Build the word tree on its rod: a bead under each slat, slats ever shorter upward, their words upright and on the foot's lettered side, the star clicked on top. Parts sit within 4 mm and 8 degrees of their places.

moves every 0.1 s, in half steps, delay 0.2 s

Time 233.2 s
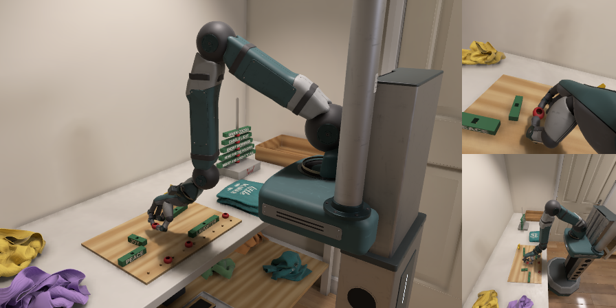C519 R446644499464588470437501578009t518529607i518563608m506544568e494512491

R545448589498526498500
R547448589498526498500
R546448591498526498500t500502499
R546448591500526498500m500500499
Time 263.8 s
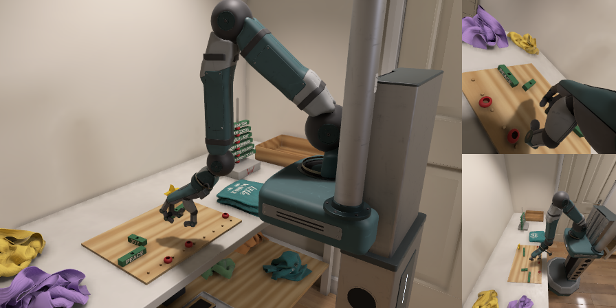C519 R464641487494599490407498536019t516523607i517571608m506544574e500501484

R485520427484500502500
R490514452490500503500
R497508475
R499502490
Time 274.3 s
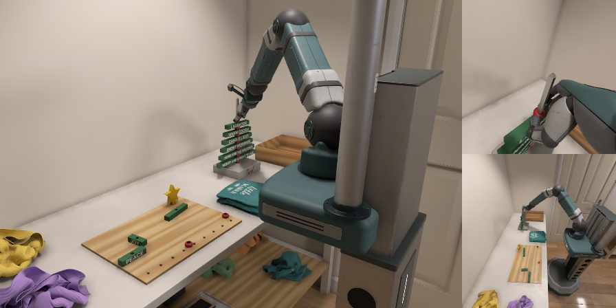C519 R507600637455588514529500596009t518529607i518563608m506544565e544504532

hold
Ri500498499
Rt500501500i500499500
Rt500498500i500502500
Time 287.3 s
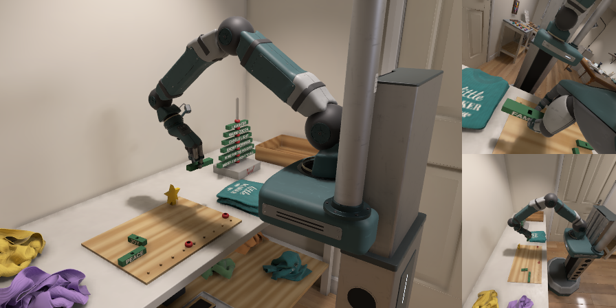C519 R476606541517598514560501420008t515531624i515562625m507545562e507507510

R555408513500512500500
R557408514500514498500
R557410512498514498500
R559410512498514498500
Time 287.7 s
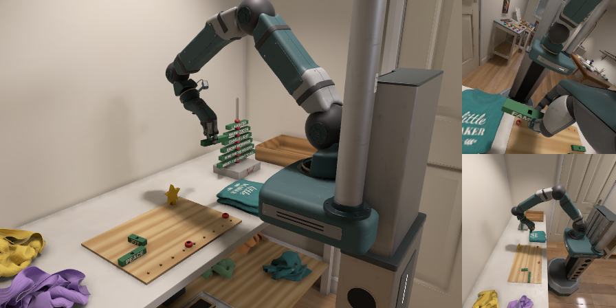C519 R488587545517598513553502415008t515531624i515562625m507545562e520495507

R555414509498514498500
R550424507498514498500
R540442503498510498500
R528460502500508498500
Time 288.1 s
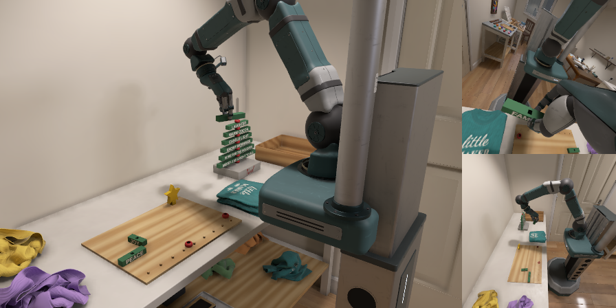C519 R502566547519598510543501410008t515531624i515562625m507545562e533486503

R516476502500506498500
hold
hold
hold
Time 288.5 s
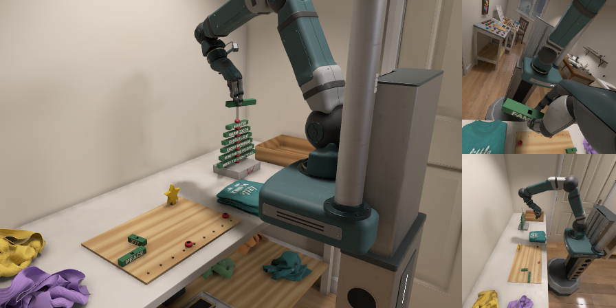C519 R508558548520598508537500407008t515531624i515562625m507545562e536484501

hold
hold
hold
B500500503
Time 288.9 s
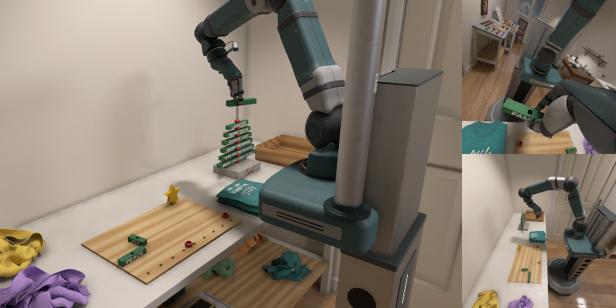C519 R507558548520598508538500407008t515531624i515562625m507545562e536484501

B499500510
B498500518
B498500525
R500498498 B497500532
R498500498 B497500539
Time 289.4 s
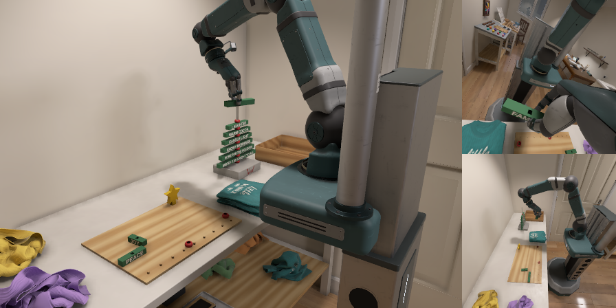C519 R505559546520598509541500409008t515531624i515562625m507545562e535484499

B496500545
B495500551
B494500557
B494500563
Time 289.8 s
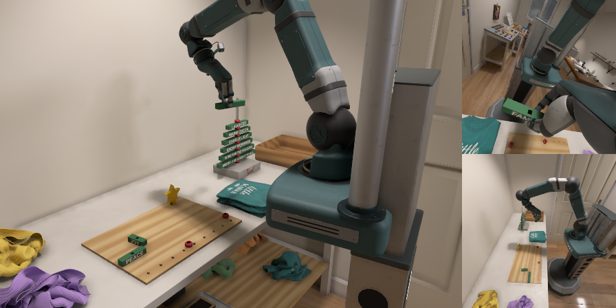C519 R496559536519598511551500414008t515531624i515562625m507545562e532484493

B494500568
R498500500500498500500 B494500572
B493499576
B493499580
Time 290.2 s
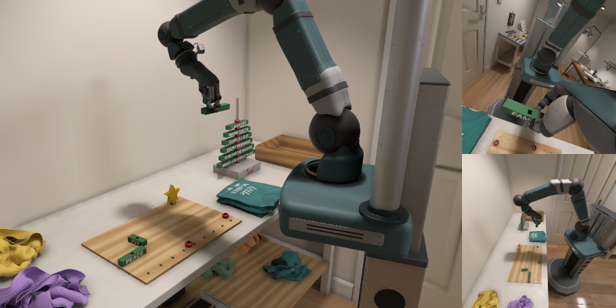C519 R487559522517598514564500423008t515531624i515562625m507545562e529484486

B493499582
R500498500500500500500 B492499585
R500500500 B492499587
B492499587
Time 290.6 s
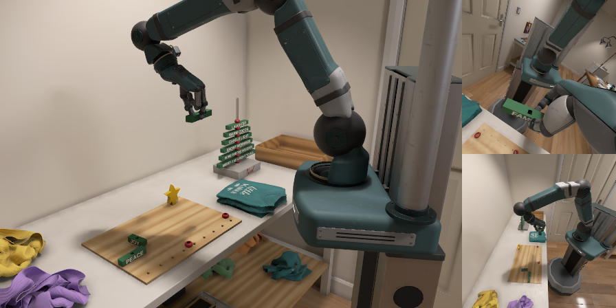C519 R478558499513598517580500440008t515531624i515562625m507545562e527484474

Ri502490497 B492499588
B492499588
B492499588
B492499586
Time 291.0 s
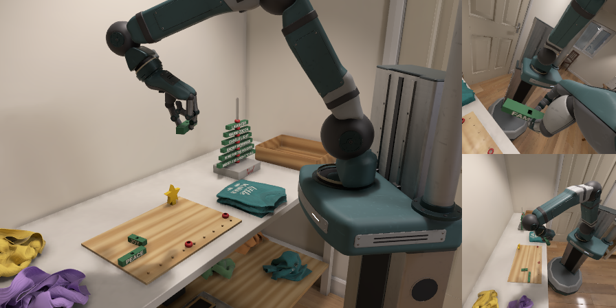C519 R474559468508598521594500466008t515531624i516562625m507545562e529484456

B492499584
B493499581
B493499577
B493499574
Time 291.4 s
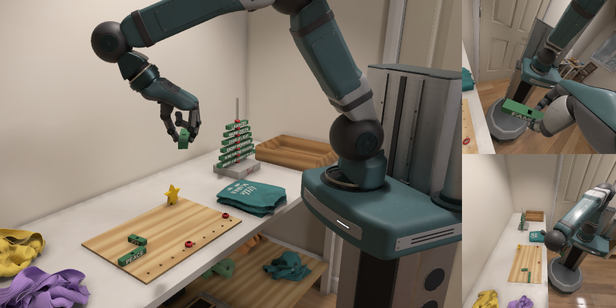C519 R478558442502598522599500490008t515531624i516562625m507545562e534484444

B494499570
B495499565
B495499560
R500500502 B495499555
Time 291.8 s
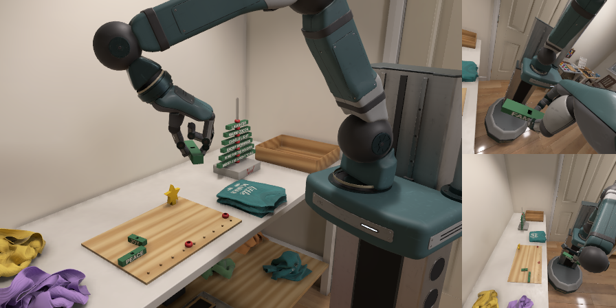C519 R486558423498598522600500509008t515531624i516562625m507545562e539484437

B495499549
B496499542
R498500502 B497500535
B498500528
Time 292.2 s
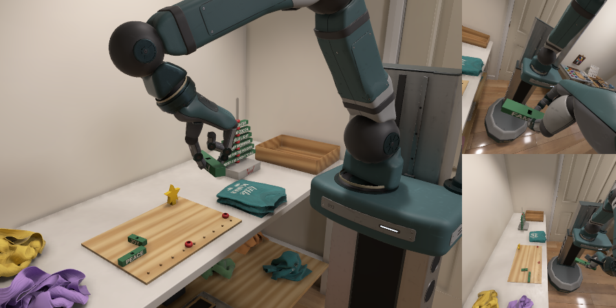C519 R495558409495598521597500525008t515531624i516562625m507545562e545484431

B498500522
B499500515
R498500502 B500500508
R498500502 B497500502
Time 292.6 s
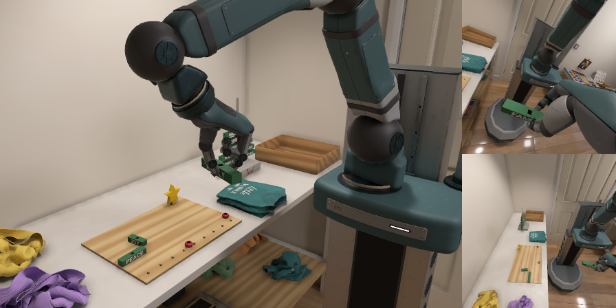C519 R500558402493598521594500533008t515531624i516562625m507545562e549484428

B489500500
B479500499
B469500498
B459500497
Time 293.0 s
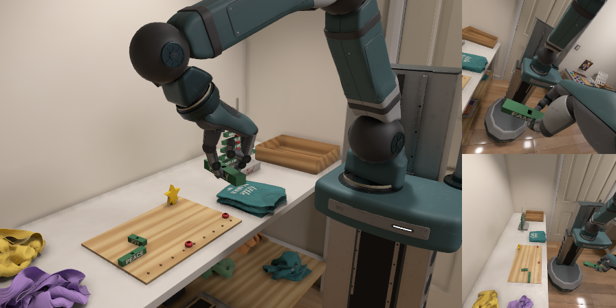C519 R503559402493598521594500535008t515531624i516562625m507545562e552484431

B450500496
B443500497
B438500498
B433500498
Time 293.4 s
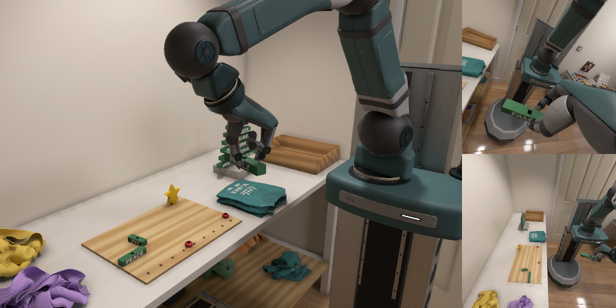C519 R514559416493598520594500534008t515531624i516562625m507545562e564484446

B430500498
B429500499
B429500499
B431500499
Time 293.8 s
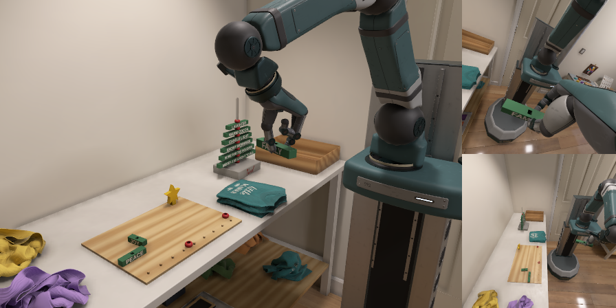C519 R530559436493598520594500534008t515531624i516562625m507545562e577484462

B434500499
B440500499
B447500499
B454500499
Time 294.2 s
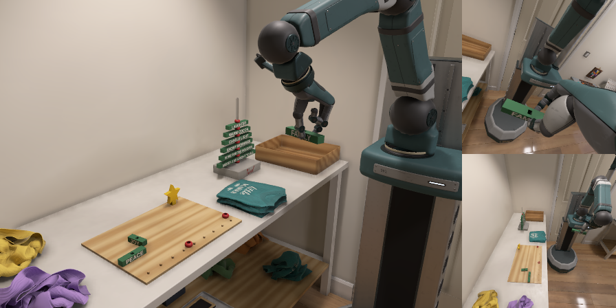C519 R550558461493598520594500534008t515531624i516562625m507545562e600484490

B462500499
B472500499
B482500500
hold
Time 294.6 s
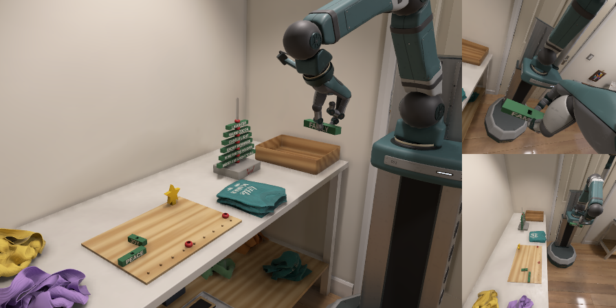C519 R562558475493598520594500534008t515531624i516562625m507545562e610484502

B499500498
B501500492
B501500485
B501500477
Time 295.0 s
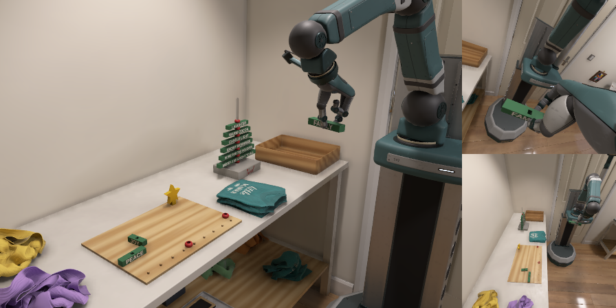C519 R563559478493598520594500533008t515531624i516562625m507545562e611484504

B502500470
B502500463
R498500502 B502500456
R500500502500502500500 B502500449
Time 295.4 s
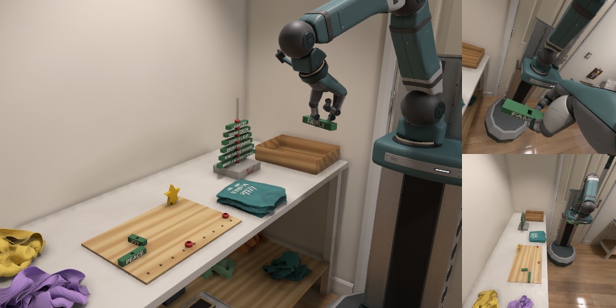C519 R558558484495598521597500526008t515531624i516562625m507545562e608484508

B502500443
B503500439
B503500433
B503500429
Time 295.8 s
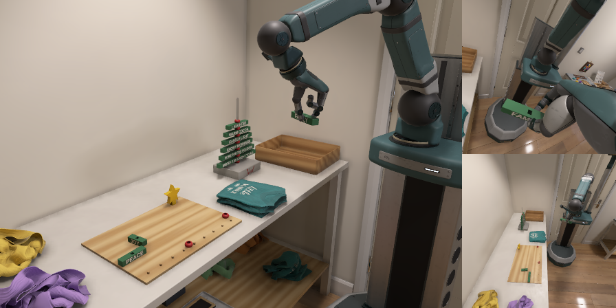C519 R550559499498598522599500511008t515531624i516562625m507545562e602484515

R498500502 B503500425
R500498502 B503500421
B504500418
B504500415
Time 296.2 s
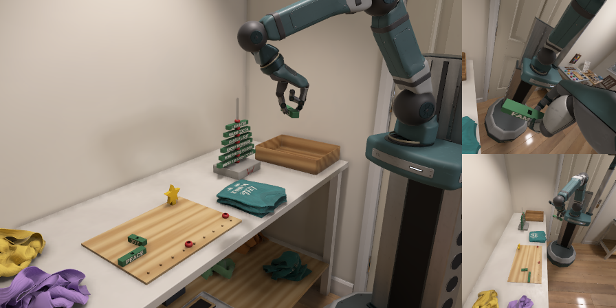C519 R543558520502598522599500490008t515531624i516562625m507545562e597484525

R500500500 B504500414
B503500412
B504500412
B504500412
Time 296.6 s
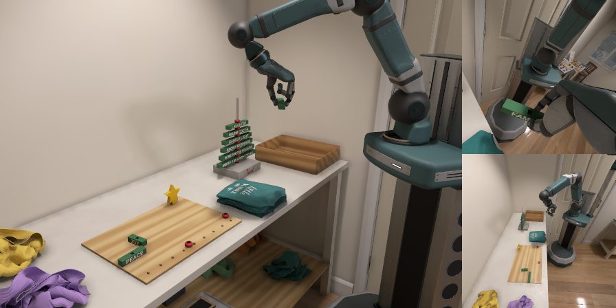C519 R541558543507598521595500468008t515531624i516562625m507545562e595484535

B504500412
B504500412
B504500415
B503500417
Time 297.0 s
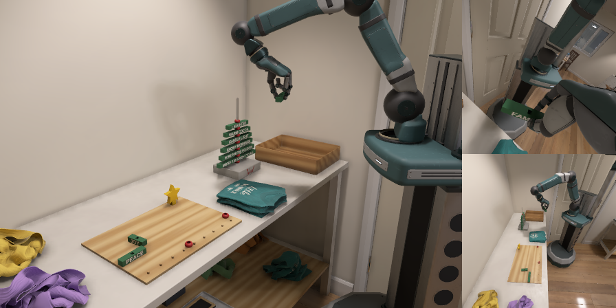C519 R544558571512598518584500445008t515531624i516562625m507545562e595484549

B503500420
B503500423
B504500428
B503500433
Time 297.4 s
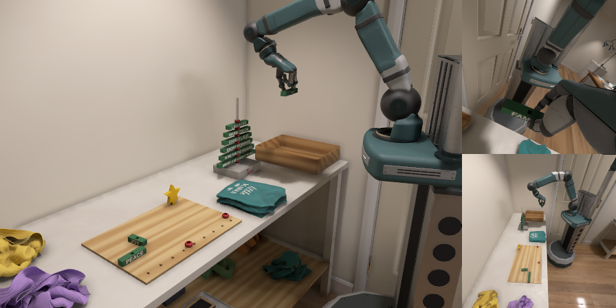C519 R556558598516598514566500425008t515531624i516562625m507545562e599484564

B503500438
B502500443
B503500448
R498500498 B502500454
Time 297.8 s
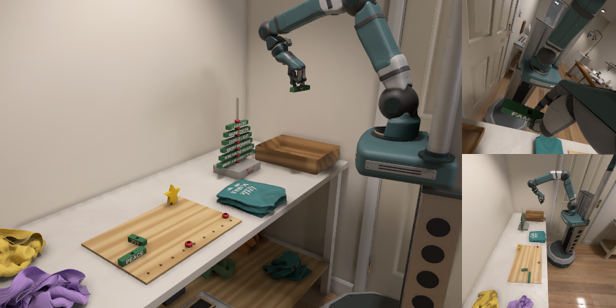C519 R568558614519598511551500414008t515531624i516562625m507545562e604484573

B502500461
B501500468
B501500474
R498500500500500500500 B501500481
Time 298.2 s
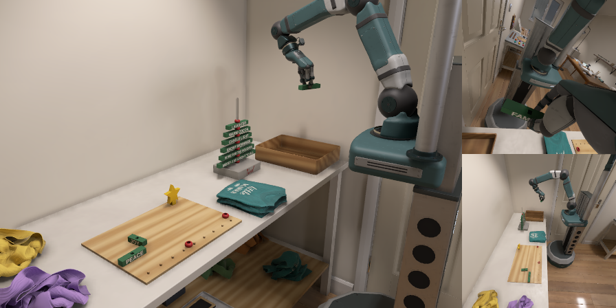C519 R577558623520598509540500408008t515531624i516562625m507545562e607484577

B501500489
R498500498
R498500498t502509498i501491497
hold
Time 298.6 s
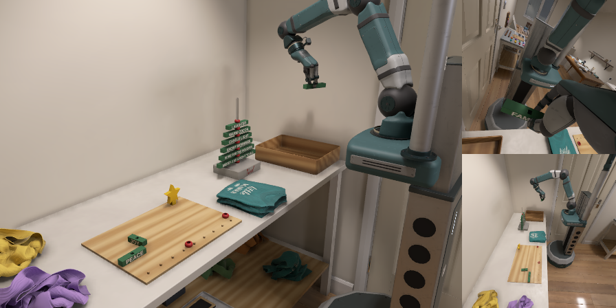C519 R582558627521598507535500406008t515531624i516562625m507545562e609484580

hold
hold
R494500501506506497500
R484498500515512496500
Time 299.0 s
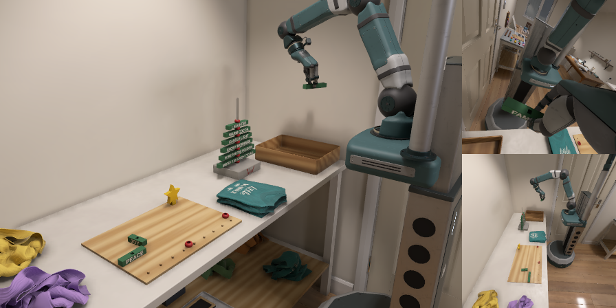C519 R581558627521598508535500406008t517531624i516561625m507545562e609484580

R472498500525522493500t499509497
R462498501536532491500
R451500504543544492500
R445500507547554494500
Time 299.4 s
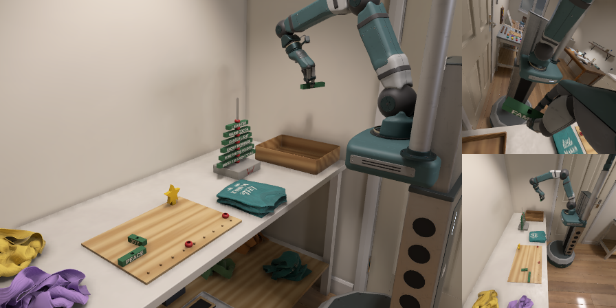C519 R577558628526595518524511404008t516531624i516561625m507545562e607484578

R442500508547560498500
R442502510546564502500
R444502511541566508500
R446502513539566511500
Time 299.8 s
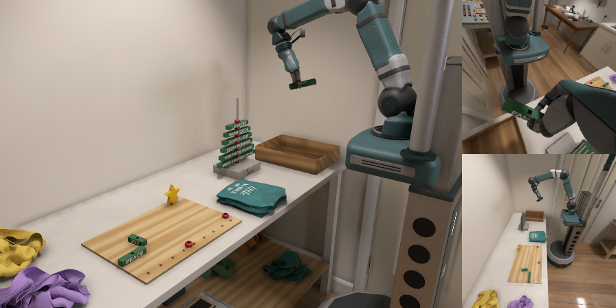C519 R566558629541584535488543410008t516531624i516561625m507545562e605484575

R446504513534568515500
R444506513532570518500
R444506515527570522500
R442506514525570524500
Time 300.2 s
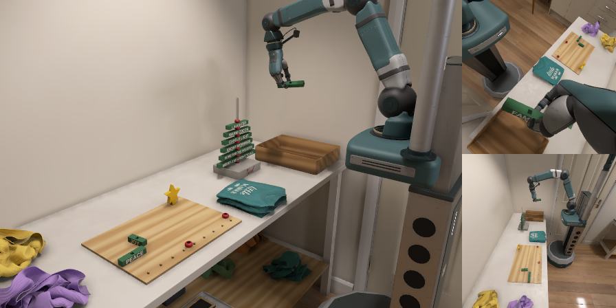C519 R554558631553578533447561441008t516531624i516561625m507545562e604484574

R442508514521570527500
R440510514518570531500
R440510514516568534500
R440510512511568538500
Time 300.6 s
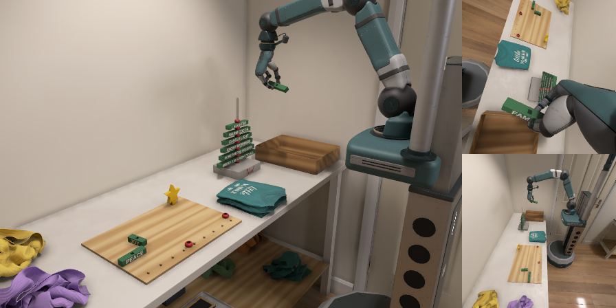C519 R542560633552583519418555486008t516531624i516561625m507545562e603484573

R440512512509566540500
R440512514504564543500
R440514514502564547500
R440514512498562548500
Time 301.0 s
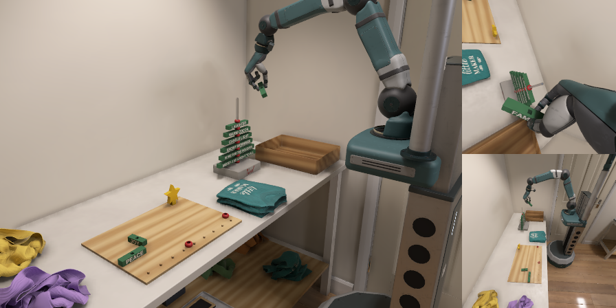C519 R530562636538593505410535527008t516531624i516561625m507545562e603484572

R446514511496554546500
R452514510494544542500
R465510507496532532500
R477508505497522522500
